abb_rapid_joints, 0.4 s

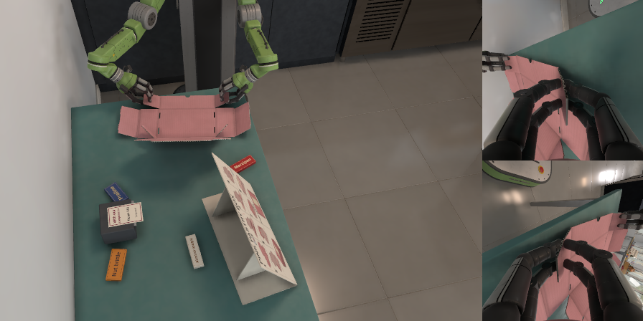R joints 23 -14 68 38 95 -137 -57, 472 -188 33, 0 70 -71, -7 71 70, 0, tips 18 -5 146, 18 9 145, -18 7 146, -18 -7 146. L joints 18 -38 75 59 87 -123 -52, 435 129 39, 14 -68 -72, -7 71 -70, 0, tips 18 5 145, 18 -8 146, -18 -6 145, -18 7 146. Torso joints 661. Base. Camera 1804 252 1428, -60 -1 -80, -8 100 4
T_ROB_R: MoveAbsJ [23.1,-13.8,68.5,37.7,94.8,-137.5,-57.2], vmax, fine, tool0;
T_ROB_R: g_MoveTo 0.0;
T_ROB_R: Set_thumb [18.3,-4.9,146.1];
T_ROB_R: Set_index [18.4,8.5,145.3];
T_ROB_R: Set_middle [-18.4,6.8,146.0];
T_ROB_R: Set_ring [-18.4,-6.9,145.7];
T_ROB_L: MoveAbsJ [18.0,-37.6,75.1,58.7,87.3,-123.0,-51.7], vmax, fine, tool0;
T_ROB_L: g_MoveTo 0.0;
T_ROB_L: Set_thumb [18.0,5.2,145.3];
T_ROB_L: Set_index [18.4,-8.1,145.9];
T_ROB_L: Set_middle [-18.4,-5.8,145.2];
T_ROB_L: Set_ring [-18.4,7.1,145.8];
Set_torso [661.3];
Set_base [0.0,0.0,0.0];

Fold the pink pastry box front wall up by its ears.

T_ROB_R: MoveAbsJ [22.9,-13.2,68.0,37.1,95.2,-137.5,-57.5], vmax, fine, tool0;
T_ROB_R: Set_thumb [18.2,16.5,133.2];
T_ROB_R: Set_index [18.4,-21.5,127.8];
T_ROB_R: Set_middle [-18.4,-23.0,127.4];
T_ROB_R: Set_ring [-18.4,21.7,128.0];
T_ROB_L: MoveAbsJ [18.9,-37.9,74.2,58.8,87.5,-122.1,-52.7], vmax, fine, tool0;
T_ROB_L: Set_thumb [18.0,-13.3,134.2];
T_ROB_L: Set_index [18.4,21.8,127.9];
T_ROB_L: Set_middle [-18.4,22.1,128.3];
T_ROB_L: Set_ring [-18.4,-22.7,127.9];
Set_base [0.1,0.0,0.0];
